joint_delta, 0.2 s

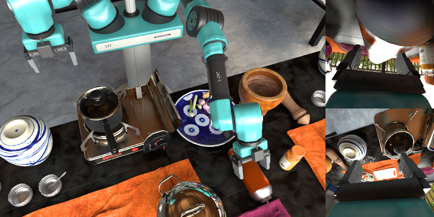R joints -6 22 91 -21 70 14, 605 -323 350, 0 0 -100, 0 100 0, 94. L joints -5 79 34 -36 39 25, 965 194 63, 55 4 -83, -6 100 0, 87. Camera 1203 -175 851, -57 16 -81, 28 96 -1

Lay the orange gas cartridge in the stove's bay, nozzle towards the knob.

R500500500500500500500 L501519464511512485500
